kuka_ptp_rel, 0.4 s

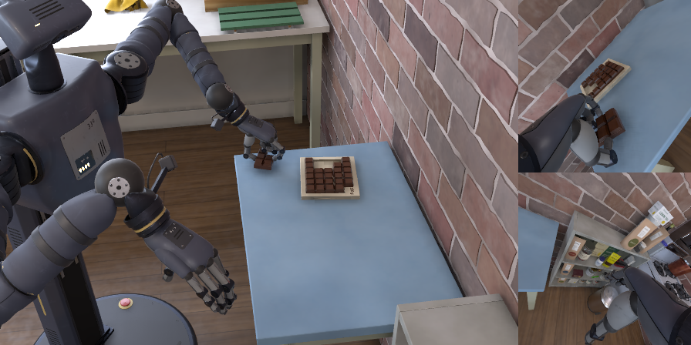R joints 81 53 -51 107 -114 97 -137, 555 -266 270, 0 0 -100, 100 0 0, 96, tips 15 -12 123, 21 106 124, 4 106 125, -13 107 122, -28 104 102. L joints 69 107 -102 139 24 -43 76, 353 409 20, 8 1 -100, -97 -21 -9, 27, tips 17 -18 107, 16 -76 108, 6 -44 69, -10 -40 61, -21 -40 56. Torso joints 618. Camera 975 -846 1022, -37 71 -60, 90 43 -4

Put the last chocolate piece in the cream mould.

R: PTP_REL {A1 0.04, A2 -0.13, A3 -0.05, A4 -0.13, A5 -0.05, A6 0.03, A7 -0.03}
L: PTP_REL {A1 -3.08, A2 0.89, A3 9.66, A4 -5.88, A5 19.96, A6 10.44, A7 -24.30}
L: GRIP(12.4)
L: SET_thumb({thumb_x -0.3, thumb_y -1.1, thumb_z -0.1})
L: SET_index({index_x -0.1, index_y 1.1, index_z 0.0})
L: SET_middle({middle_x 0.0, middle_y -0.1, middle_z -4.6})
L: SET_ring({ring_x 0.1, ring_y -0.9, ring_z -4.1})
L: SET_little({little_x -0.4, little_y -1.3, little_z -2.5})
